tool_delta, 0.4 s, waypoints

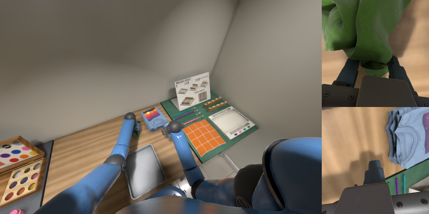R 34 722 410, -19 91 38, -42 -42 80, 0. L -219 829 456, -1 100 0, 100 1 8, 55. Base. Camera 845, 0 74 68, 100 0 0

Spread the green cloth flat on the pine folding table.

R500500500 L499500504499499500496 B500500500
